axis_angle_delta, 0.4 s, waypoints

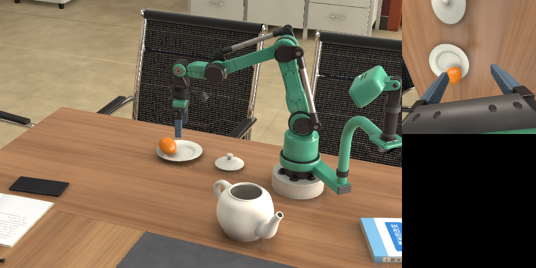R 258 -227 133, -1 -4 -100, 53 85 -4, 76. Camera 896 1375 951, -36 -82 -44, -92 40 1

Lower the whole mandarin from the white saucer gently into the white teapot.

position: 0.4 -6.4 -2.1; rotation: 0.02 -0.14 0.99 26.9
